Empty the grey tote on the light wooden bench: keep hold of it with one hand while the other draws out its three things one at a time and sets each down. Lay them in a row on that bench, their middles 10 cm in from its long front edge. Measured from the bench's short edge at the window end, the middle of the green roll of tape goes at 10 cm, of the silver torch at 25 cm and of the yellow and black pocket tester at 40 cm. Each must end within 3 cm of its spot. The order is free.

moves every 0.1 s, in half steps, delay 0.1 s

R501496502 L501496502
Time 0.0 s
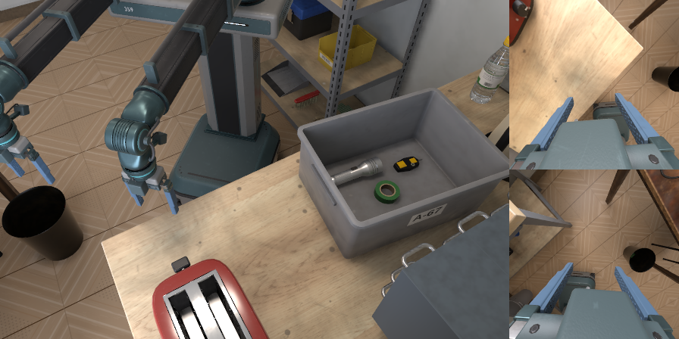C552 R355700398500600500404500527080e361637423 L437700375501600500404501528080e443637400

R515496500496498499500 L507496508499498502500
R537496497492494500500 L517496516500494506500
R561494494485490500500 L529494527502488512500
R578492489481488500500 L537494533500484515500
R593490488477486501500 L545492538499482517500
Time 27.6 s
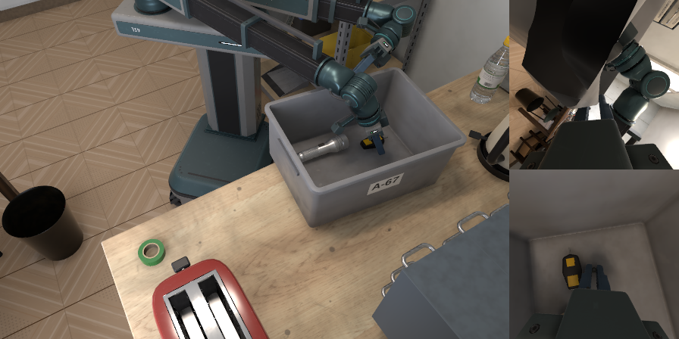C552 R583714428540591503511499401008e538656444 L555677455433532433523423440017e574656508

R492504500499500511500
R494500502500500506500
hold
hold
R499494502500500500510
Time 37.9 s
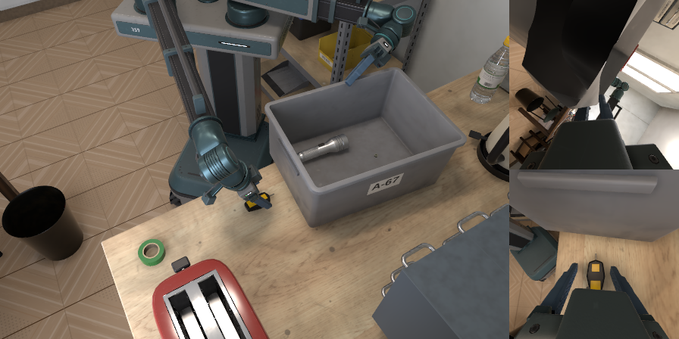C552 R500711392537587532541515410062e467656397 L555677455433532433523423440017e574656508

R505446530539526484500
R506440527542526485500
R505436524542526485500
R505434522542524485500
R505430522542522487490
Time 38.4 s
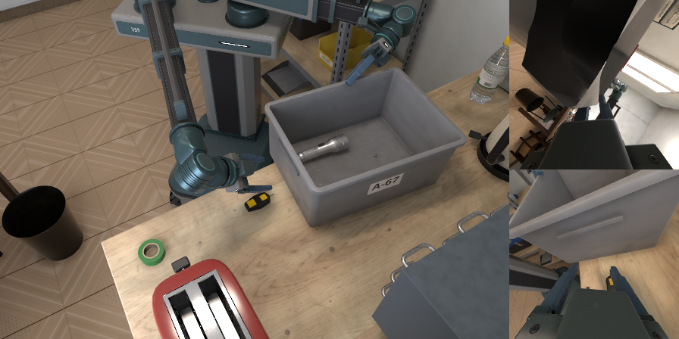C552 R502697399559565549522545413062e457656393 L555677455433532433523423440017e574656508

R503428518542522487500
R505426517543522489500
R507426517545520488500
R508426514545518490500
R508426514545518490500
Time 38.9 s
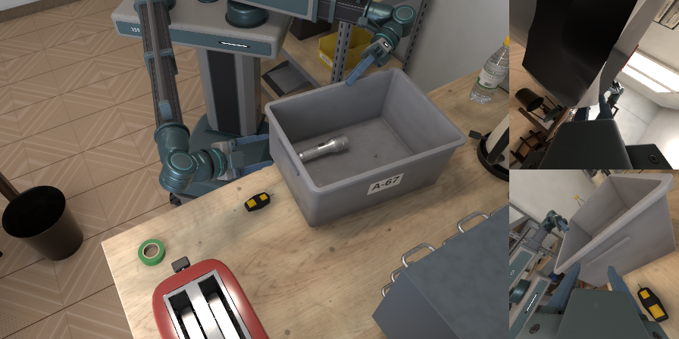C552 R504679403575536555512575435052e450656394 L555677455433532433523423440017e574656508

R513430517546520492500
R520434519547518496500
R534440521546516499500
R547450525547516502500
R560462532546516507500
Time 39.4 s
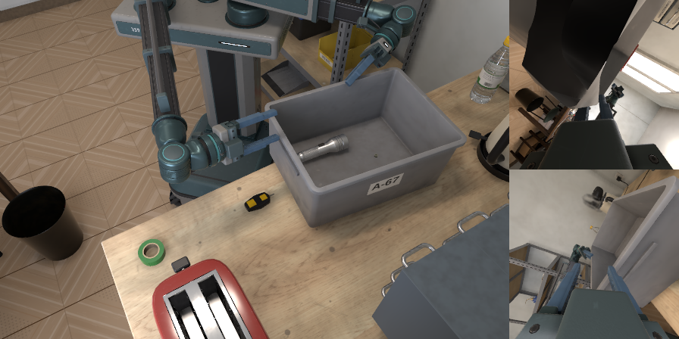C552 R510662407586509551508595471052e449656400 L555677455433532433523423440017e574656508

R572472537545516511500
R581482538545516516500
R586490541545514518500
R586498543544514520500
R582508542540514521500
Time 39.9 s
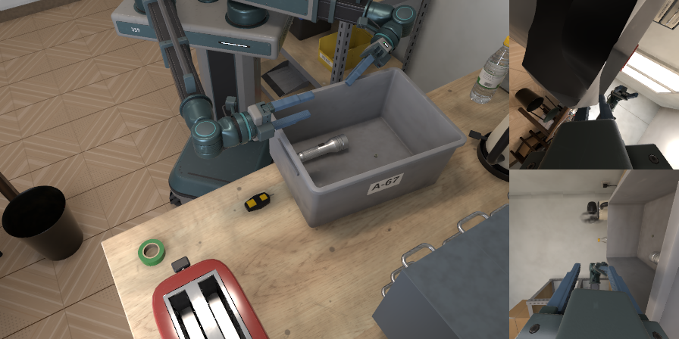C552 R530656417592500540494599515052e463656416 L555677455433532433523423440017e574656508

R577518539539514526500
R570528537538516528500
R560538534535516531500
R547548530531514534500
R532554524530514537500
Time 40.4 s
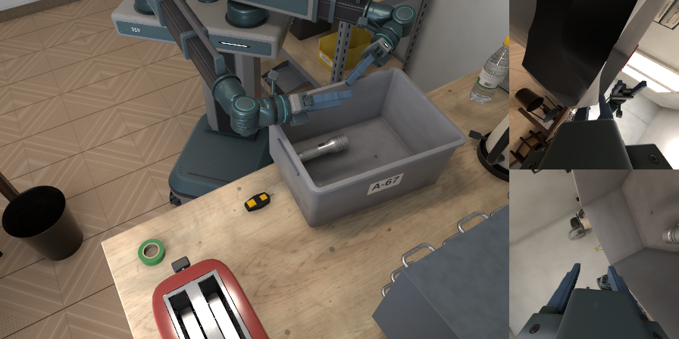C552 R551663427595511528476582552052e479656432 L555677455433532433523423440017e574656508

R523558522528514537500
R517562520527514540500
R507564517525514540500
R500566515525514540500
R494564514524514543500
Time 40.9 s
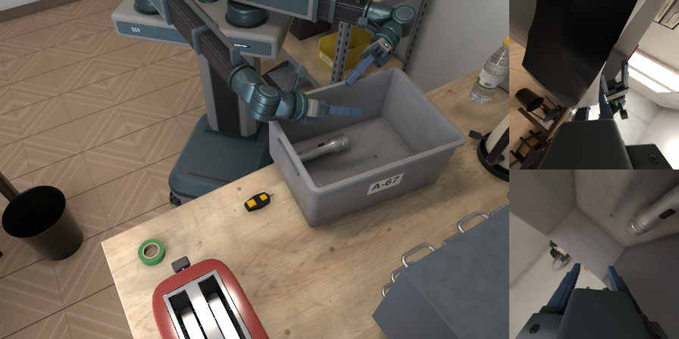C552 R558680432590538522459552575052e488656440 L555677455433532433523423440017e574656508

R486564510522514544500
R481564506520514544500
R476558503515514543500
R471550501512512538500
R472538498509510531500
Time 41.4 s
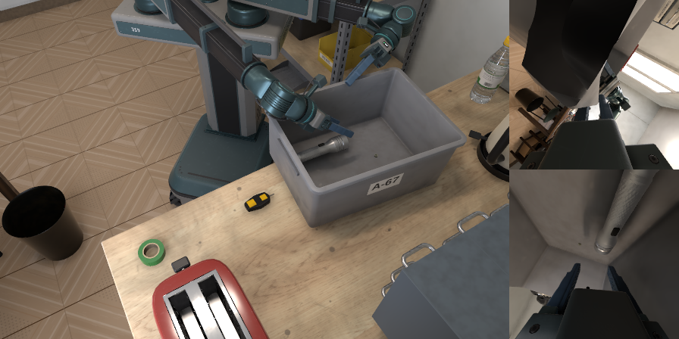C552 R555698434571567522456518588052e495656442 L555677455433532433523423440017e574656508

R476526497507506523500
R483514499502502514500
R492504500500500506500
R497498503501500502500
R499496502
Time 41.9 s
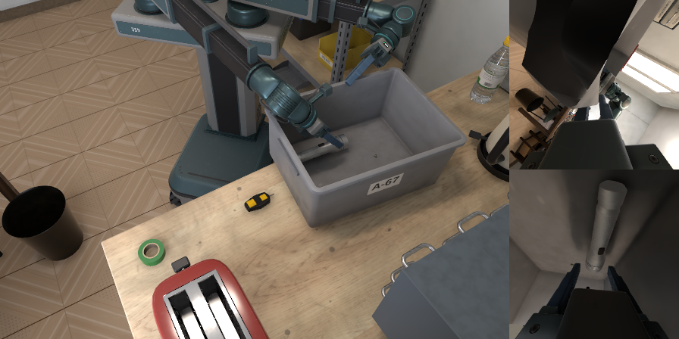C552 R550705433559578522458506591052e498656440 L555677455433532433523423440017e574656508

hold
hold
hold
R499496504
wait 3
R502494508506500500500
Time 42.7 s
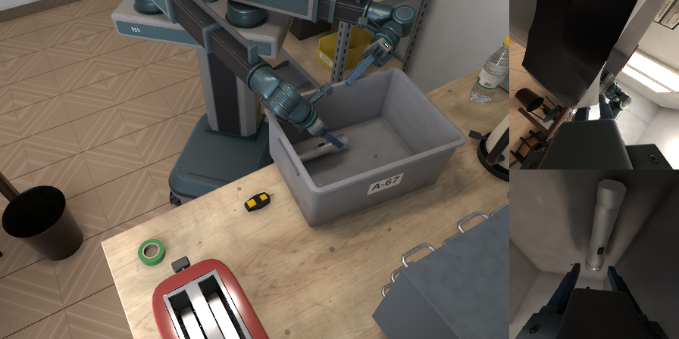C552 R550705433559578522458505591052e498656441 L555677455433532433523423440017e574656508

R501496510509502503500
R479514498503502516500
R454532485496502528500
R450538480492502536500
R459534483490502536500
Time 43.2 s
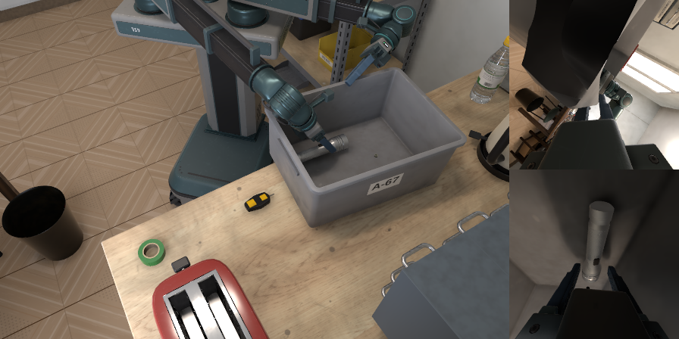C552 R544710432547585523460497592052e499656439 L555677455433532433523423440017e574656508

R472526492492502534500
R482518495494502529500
R487510498499502523500
R490502501505502515460
R497496503507500508460
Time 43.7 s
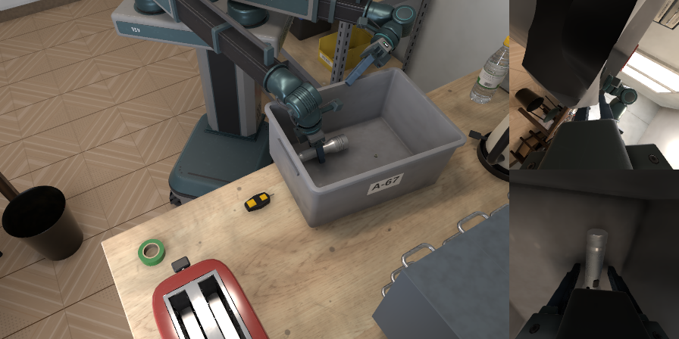C552 R539716430522596519463491592052e508656439 L555677455433532433523423440017e574656508

R501494504507500502460
R503494503
R501496502502500499460
R499496502500500500471
hold
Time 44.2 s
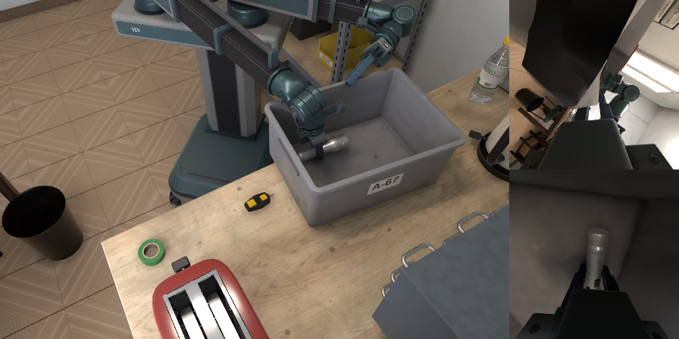C552 R539716430520595523463486592029e510656436 L555677455433532433523423440017e574656508

hold
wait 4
R501490504508502498500
R504484505517504495500
R508474506527504492500
R512462507536506489500
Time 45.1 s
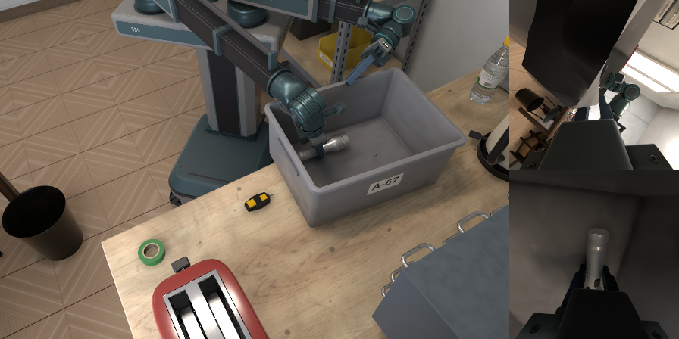C552 R539715430522593528465481592029e509656433 L555677455433532433523423440017e574656508

R517450507542508487500
R522438512545508484500
R529428518544510480500
R529422520544512478500
R527414519544514478500
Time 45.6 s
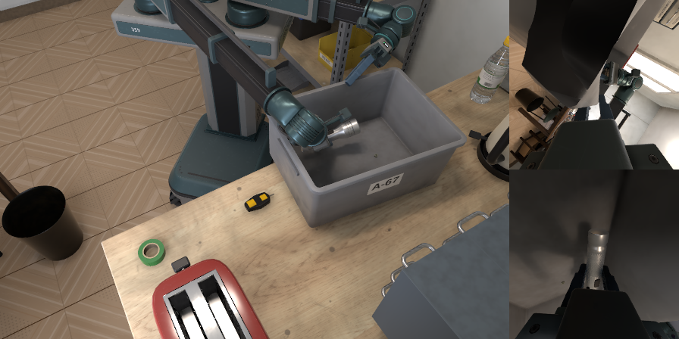C552 R545702433537572559466452581029e507656418 L555677455433532433523423440017e574656508

R524410516541516477500
R515404508540518475500
R506400498540518475500
R490400486540520475500
R472402475539522478500
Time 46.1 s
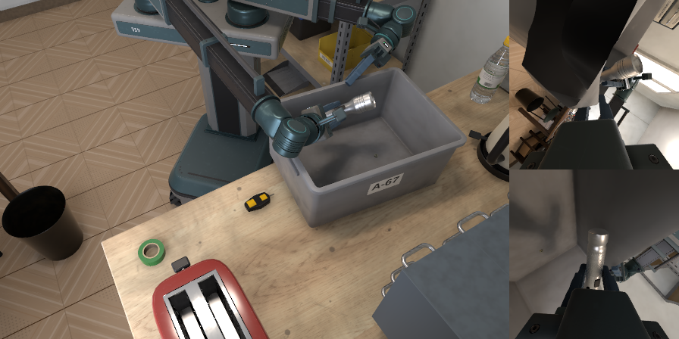C552 R551678435559535573464430562029e500656412 L555677455433532433523423440017e574656508

R449414463534522481500
R434430453529522487500
R422448449525522494500
R415466447520522498500
R412482445514522504500
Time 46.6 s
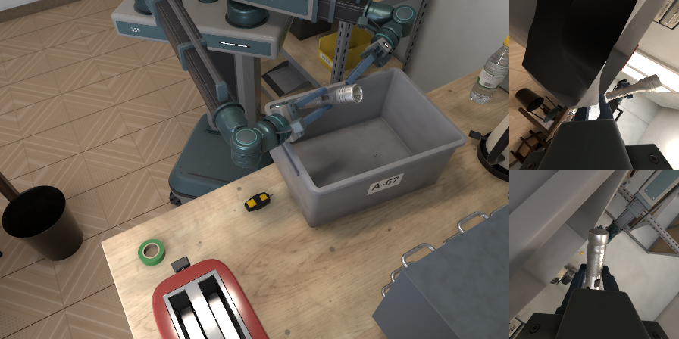C552 R536659423577504564465418546029e477656407 L555677455433532433523423440017e574656508

R414496445511524507500
R416514444506524513500
R419530445500524519500
R422546444494526523500
R427560445490528528500
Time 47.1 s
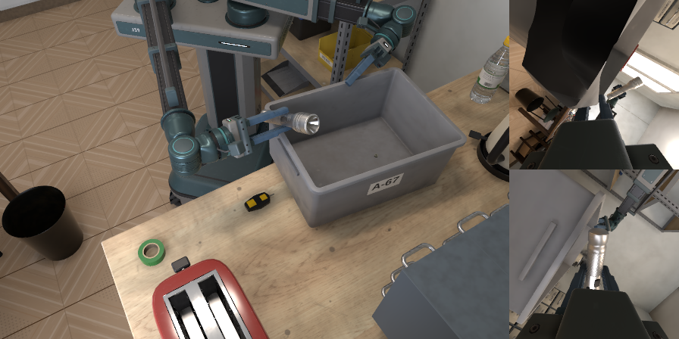C552 R513661407589507545484412545029e450656404 L555677455433532433523423440017e574656508

R430568448487526531500
R428572449483526534500
R429574451481526535500
R429574451482524537500
R429574451480524537500
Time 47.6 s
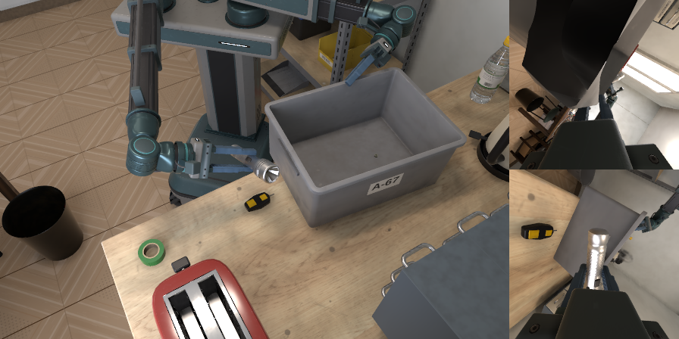C552 R493680391590538519522420555029e432656405 L555677455433532433523423440017e574656508

R427572451481524539500
R430568456481522541500
R436564461482520543500
R444560467484518545500
R452556473487516548500
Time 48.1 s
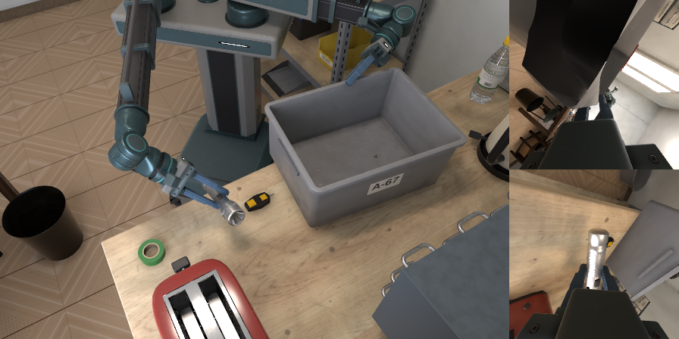C552 R474700378571570492561446558029e426656409 L555677455433532433523423440017e574656508

R463550482492514549500
R472542490494512548500
R482530495496510543500
R489520499498508536500
R494510500499506530500
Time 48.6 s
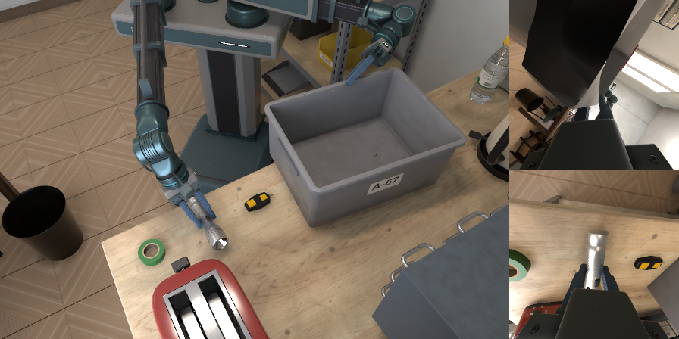C552 R465714373533592479584482552029e438656411 L555677455433532433523423440017e574656508

R494504502498504521500
R495500504498502515500
R495498504499502511500
hold
hold
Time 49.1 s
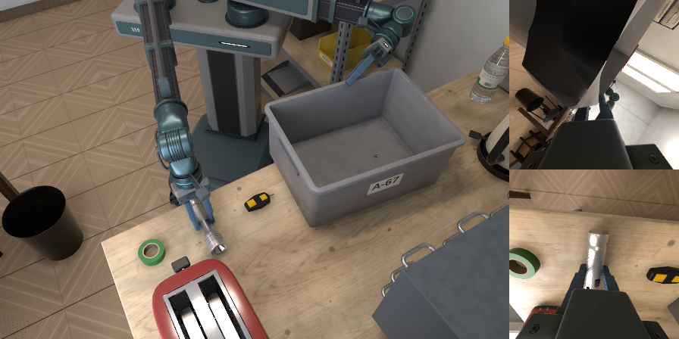C552 R463717372513596477587500548029e448656412 L555677455433532433523423440017e574656508

hold
R501496502502500499500 L503496497
R499498502502500501517 L512496490
L523496478
L531496470
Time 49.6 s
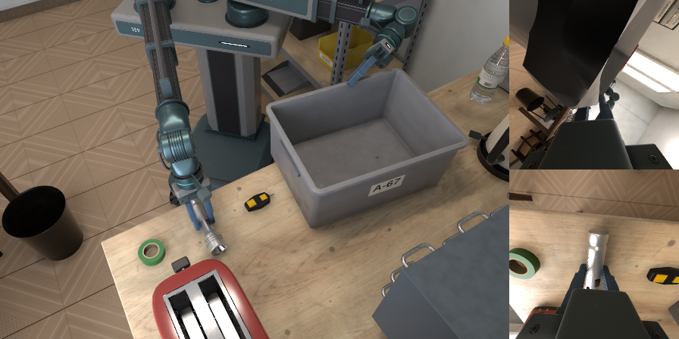C552 R463717372512597478588500548029e448656411 L557676453432532434522423440017e576656507

L536496462
L540496461
L542496460
L542496460
L539496463
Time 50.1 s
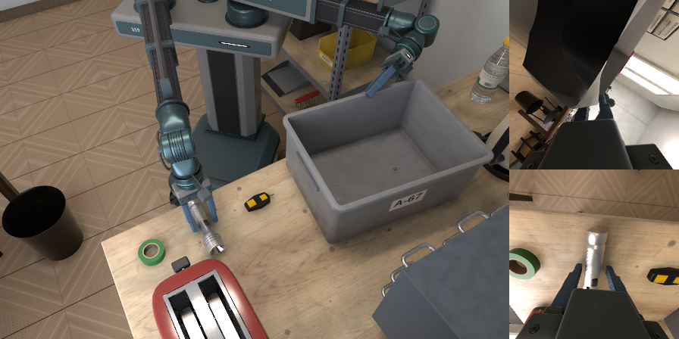C552 R463717372512597478588500548046e448656411 L568677442432532434522423440017e587656497

L532496469
L523496478
L515496487
L507496496
hold
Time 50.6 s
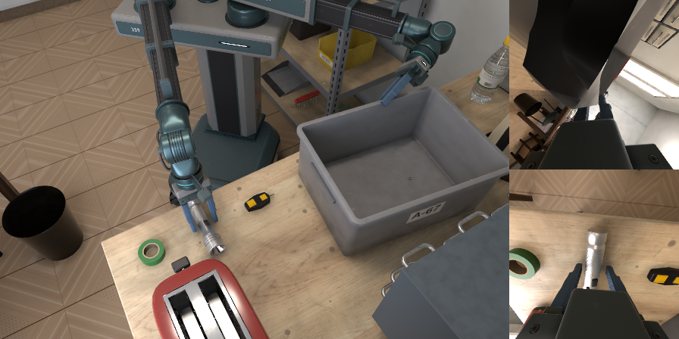C552 R463717372512597478588500548046e448656411 L575677435432532434522423440017e595656489

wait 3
L499494502500498500540
L499494502500498500540
L499494502500498500540
L499494502500498500540
L499494502500498500540
L499496502500498500540
L499496502500498500539
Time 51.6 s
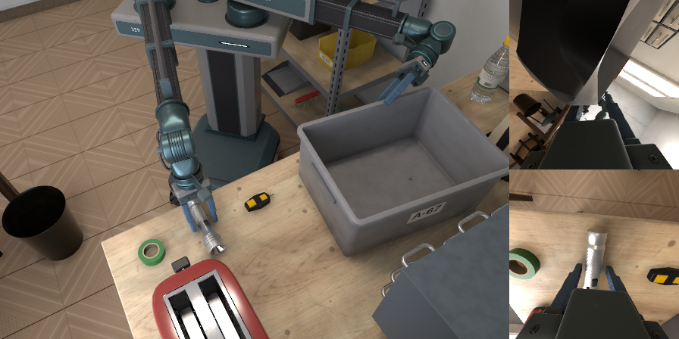C552 R463717372512597478588500548046e448656411 L575676435433532433523423440049e595656489

hold
hold
hold
hold
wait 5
R501490502e501492498 L499490502e502492499
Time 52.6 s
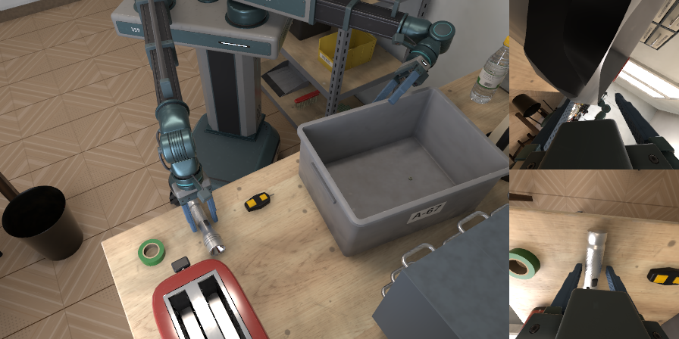C552 R463717372512597478588500548046e448656411 L575676435433532433523423441080e595656489

R501476502e501480498 L499476502e502480499
R499462502e499466498 L499462502e502466499
R499450502e498460501 L499450502e504460499
R498442501e497456503 L499442502e504456501
R498440501e497456505 L499440502e504456501
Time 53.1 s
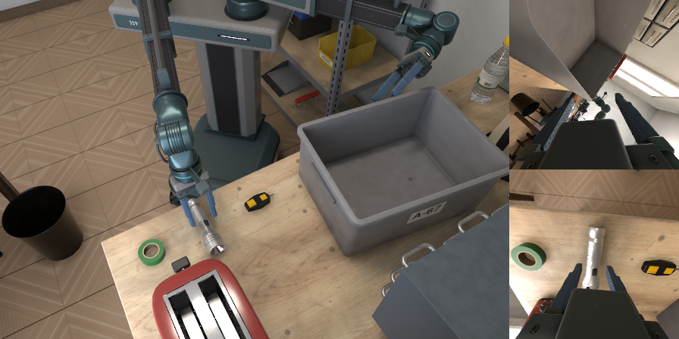C552 R463709372512597478588500548046e448649411 L575668435433531433523423441080e595649489

R499440502e499458502 L499444502e504458499
R499442502e501458502 L499448502e502458499
R499442502e500456500 L499448502e502456499
R499442502e500458500 L499446502e502458499
R499442502e500458500 L499448502e502458499
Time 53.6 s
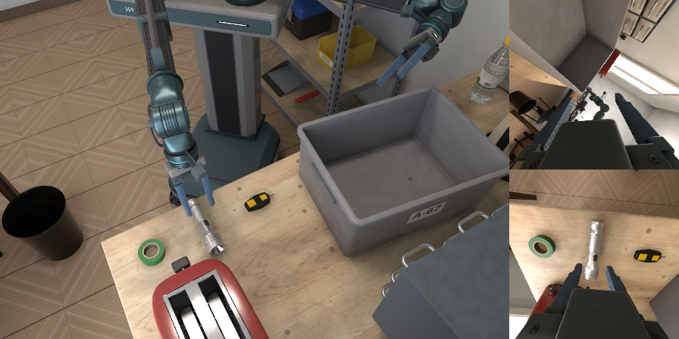C552 R463696372513597477588500548046e448637411 L575655434433530432524423441080e595637490

R499442502e500458500 L497448505e502458499
R499442502e500458500 L497448503e502458499
R499446502e501458498 L499452502e501458498
R499456502e504458493 L499462502e501458498
R499472502e503474495 L499476502e501474498
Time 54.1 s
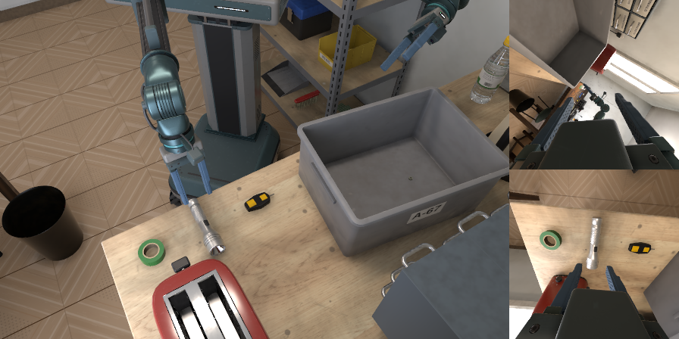C552 R463684372512597478588500548046e448624411 L575643435433531433523423441080e595624490

hold
hold
hold
R499496502
hold
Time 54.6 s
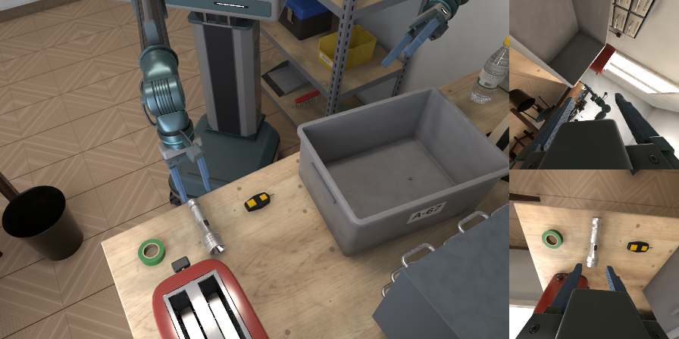C552 R463682372512597478588500548046e448621411 L575642435433532433523423440080e595621489

hold
hold
hold
hold
hold
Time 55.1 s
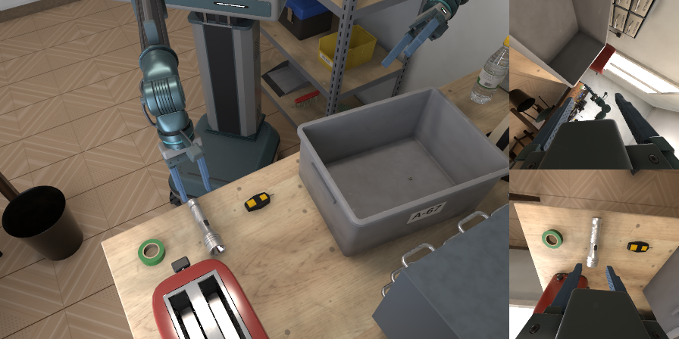C552 R463682372512597478588500548046e448621411 L575642435433532433523423441080e595621489

done
